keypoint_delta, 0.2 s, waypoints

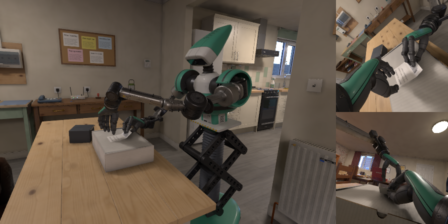R -197 302 902, -29 47 -84, -55 -80 -25, 0, tips 15 41 124, 23 51 126, 7 52 124, -10 43 56, -22 42 51. L -254 274 837, -1 100 0, 52 1 -85, 31, tips 15 -24 125, 21 -70 125, 4 -70 126, -13 -70 122, -28 -73 109. Base. Camera 1205, 1 21 98, 100 -3 0

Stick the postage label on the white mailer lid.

R500500500t502511496i499494498m499495497r500499500l501499501 L496510518496500504501500496t500500500i500500500m500500500r500500500l500500500 B500500500
